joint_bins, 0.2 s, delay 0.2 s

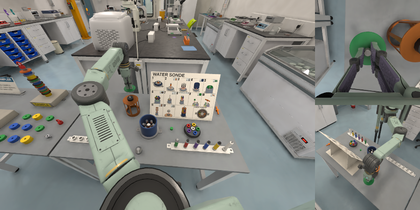R joints -28 101 90 50 82 97 75, 898 25 142, 1 0 -100, -99 15 -1, 14. Torso joints 609. Base. Camera 235 -20 581, 68 -17 -71, -24 -97 0

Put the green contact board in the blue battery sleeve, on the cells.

108 134 118 170 118 130 103 0 128 128 128 128
